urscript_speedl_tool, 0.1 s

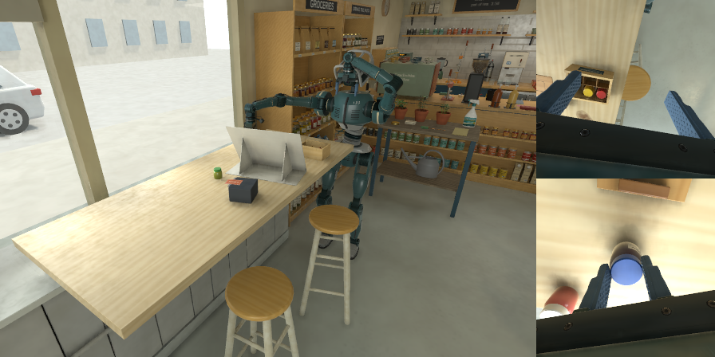R -123 659 2023, 0 100 -1, -19 -1 -98, 39. L 479 346 1941, 0 100 0, 83 0 -56, 110. Base. Camera 1739, -1 43 90, 100 1 0

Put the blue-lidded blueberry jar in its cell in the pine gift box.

speedl(in_tool([0.002, 0.004, -0.090, 0.00, 0.00, 0.00]), a=5) # right
rq_move(187) # right
speedl(in_tool([0.000, 0.000, 0.000, 0.00, 0.00, 0.00]), a=5) # left
rq_move(0) # left
set_base([0.000, 0.000, 0.00])
